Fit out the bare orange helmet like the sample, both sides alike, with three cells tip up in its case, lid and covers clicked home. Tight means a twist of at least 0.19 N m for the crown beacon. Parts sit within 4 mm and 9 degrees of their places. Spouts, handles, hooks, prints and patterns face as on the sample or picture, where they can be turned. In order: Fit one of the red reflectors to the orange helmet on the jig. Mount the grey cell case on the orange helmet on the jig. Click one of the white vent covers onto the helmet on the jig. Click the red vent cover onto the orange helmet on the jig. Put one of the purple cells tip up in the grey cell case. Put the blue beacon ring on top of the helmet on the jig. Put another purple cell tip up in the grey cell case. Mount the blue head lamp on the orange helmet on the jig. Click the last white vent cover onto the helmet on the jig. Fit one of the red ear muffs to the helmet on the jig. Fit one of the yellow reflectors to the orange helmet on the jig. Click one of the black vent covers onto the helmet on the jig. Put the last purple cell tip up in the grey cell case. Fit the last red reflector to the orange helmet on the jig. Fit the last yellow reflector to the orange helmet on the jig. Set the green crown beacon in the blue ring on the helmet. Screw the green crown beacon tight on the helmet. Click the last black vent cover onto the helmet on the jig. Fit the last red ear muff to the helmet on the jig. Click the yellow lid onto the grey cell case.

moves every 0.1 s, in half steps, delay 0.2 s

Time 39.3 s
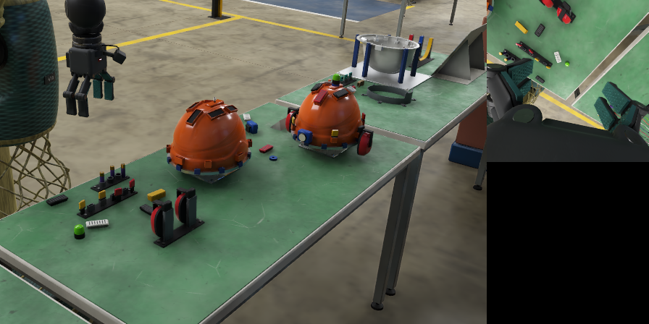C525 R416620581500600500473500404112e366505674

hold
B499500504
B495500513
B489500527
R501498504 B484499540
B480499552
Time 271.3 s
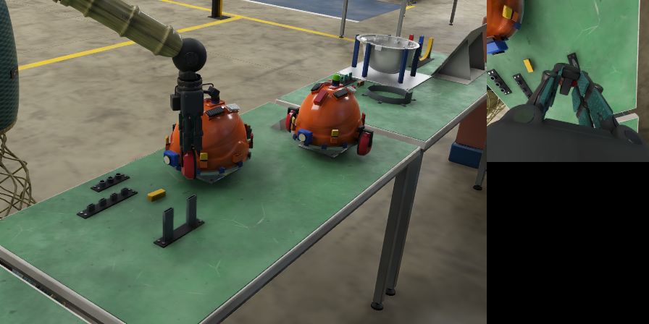C525 R475652614503600497544496410028e367545601

R546506572499422502500e546538520
R546508570499424502500e546540522
R548506570499424502500e547540524
R546506572499424502500e546540528
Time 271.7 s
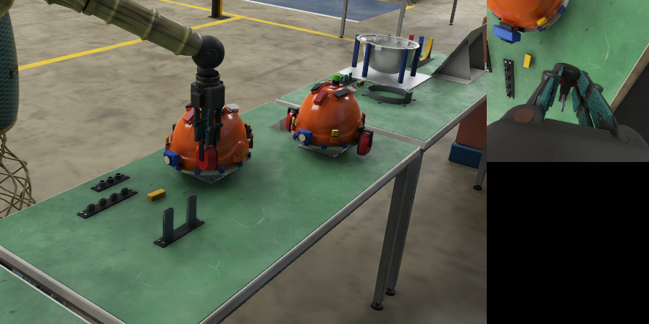C525 R486654630502600498586497449028e377553605

R546508572499422502500
R548508572499422502500
R548508572502422501500
R546514570502424501500
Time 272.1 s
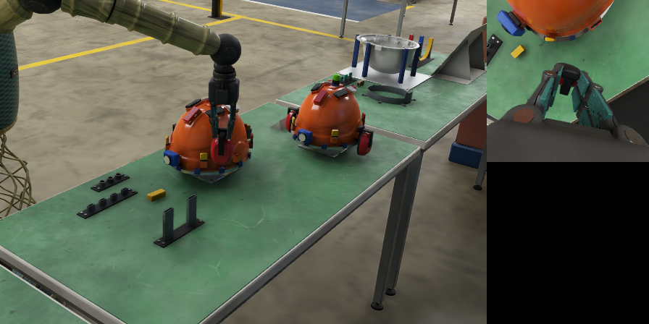C525 R496656645501600498600499505028e387562613

R544522565500428500500
R537538559500436500500e541554537
R530552548500448500500
R520560531502466501500
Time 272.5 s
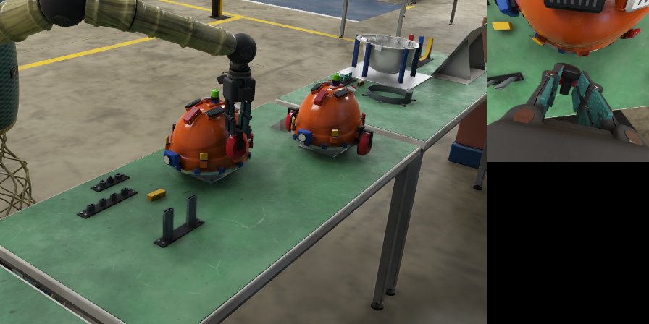C525 R506659659500600499583500556028e397572622

R511556518502480501500
R504540507500490500500
R501520502
R500506500
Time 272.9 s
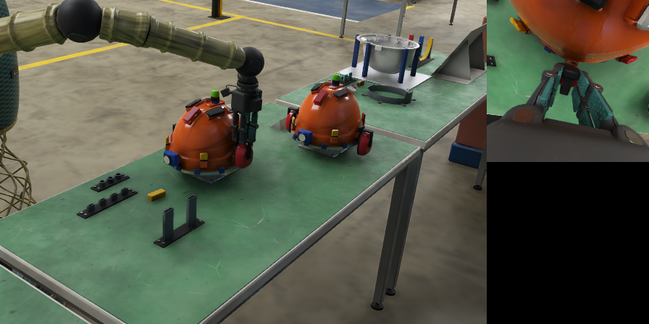C525 R509672665499600500567501574028e401581626

hold
hold
R498504501
R498510501
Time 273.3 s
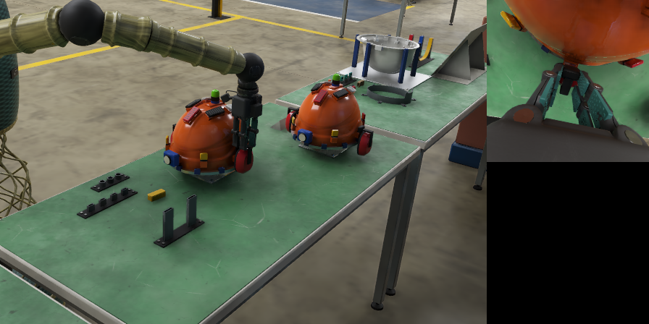C525 R510674665500600499567501574028e402581627

R499514502
R500514500
R500514500
R500514500
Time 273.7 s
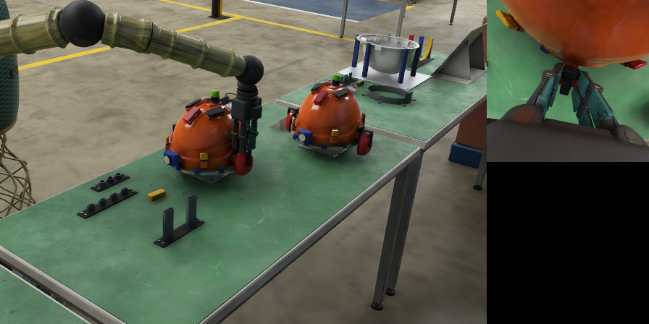C525 R510676666500600499567501574028e402582627

hold
hold
hold
R498512501
R498520501
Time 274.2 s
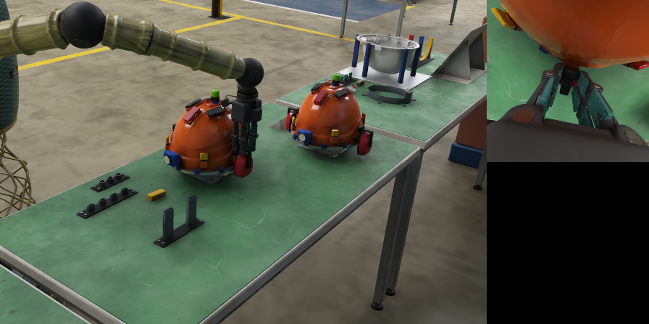C525 R510677665499600500567501574028e402583627

R500530500
R500540500
R500542500
R498544501
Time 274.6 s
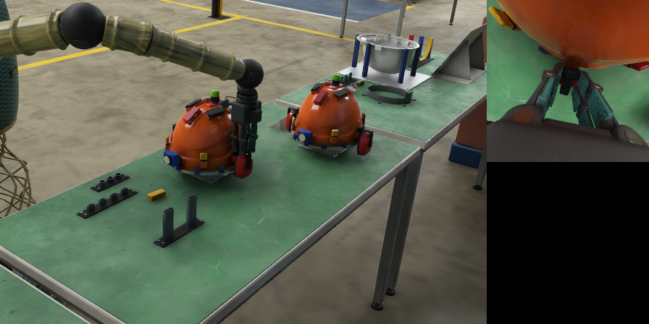C525 R510679665499600500567500574028e403584627

hold
hold
hold
R499530502493498502500
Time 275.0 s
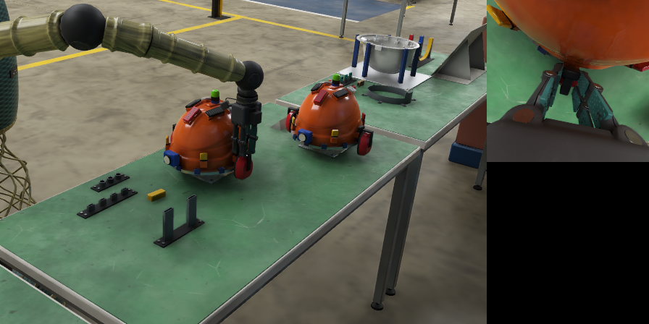C525 R510679665499600501567500574028e403585627

R501522502490498505500e508512517
R498520501499500498500
R496520499510500488500
R496520499501500496500
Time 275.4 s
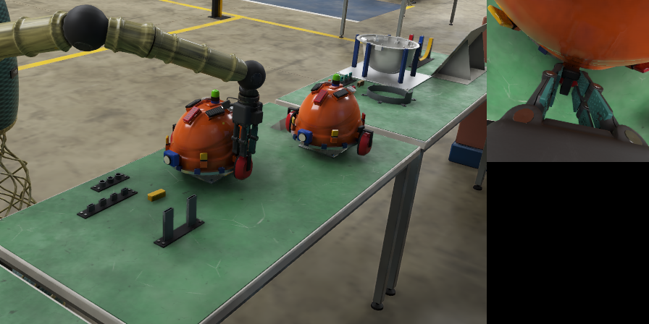C525 R510679666498600498567503574028e403585627

R501520502490500507500
R501520504495500503500
R496520501507500492500
R497522497503500497500
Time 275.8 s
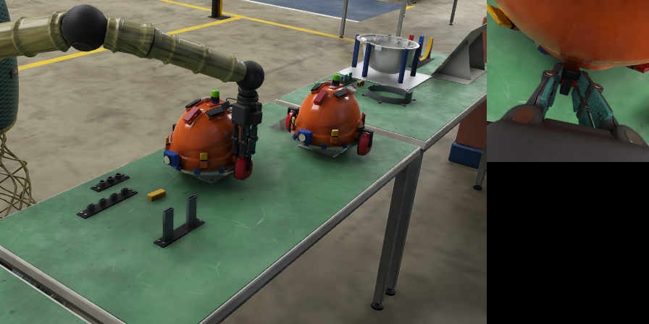C525 R510680666498600498567502574028e403585627

R500522500491500510500
R501522504494498505500
R496522501505498491500
R497522497502500494500
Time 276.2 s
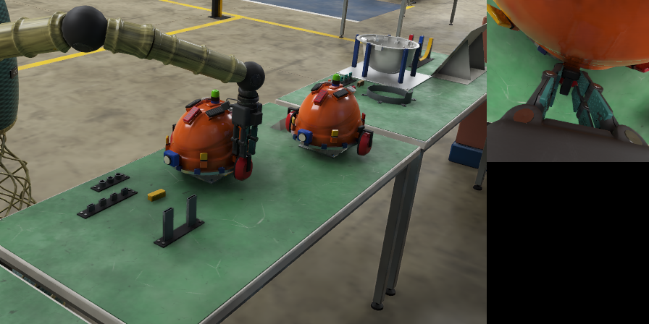C525 R510680666498600499566503575028e403585628

R500522500491500508500
R501524504494500505500
R496522501505500491500
R497524497501500496500
